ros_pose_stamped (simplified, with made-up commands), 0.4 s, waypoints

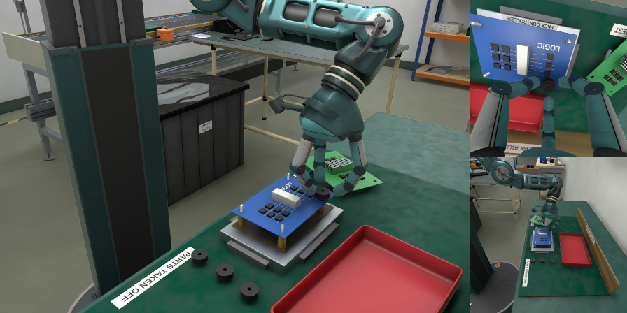R 456 182 95, 0 0 -100, 7 100 0, 36, tips 0 -26 152, 23 14 152, -23 13 152. Base. Camera 842 -242 428, -75 49 -46, 55 84 0
pose: {position: {x: 0.4560, y: 0.1825, z: 0.0950}, orientation: {x: 0.034, y: 0.999, z: 0.001, w: 0.000}}
gripper: {position: 0.0364}
thumb: {thumb_x: 0.0000, thumb_y: -0.0263, thumb_z: 0.1523}
index: {index_x: 0.0234, index_y: 0.0135, index_z: 0.1522}
middle: {middle_x: -0.0226, middle_y: 0.0131, middle_z: 0.1523}
base: {forward: 0.0000, left: 0.0000, turn_left: 0.000}

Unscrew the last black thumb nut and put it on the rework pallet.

pose: {position: {x: 0.4567, y: 0.1821, z: 0.0861}, orientation: {x: 0.158, y: 0.988, z: 0.001, w: 0.000}}
gripper: {position: 0.0360}
thumb: {thumb_x: 0.0000, thumb_y: -0.0254, thumb_z: 0.1523}
index: {index_x: 0.0224, index_y: 0.0132, index_z: 0.1521}
middle: {middle_x: -0.0218, middle_y: 0.0126, middle_z: 0.1523}
base: {forward: -0.0002, left: 0.0000, turn_left: 0.000}
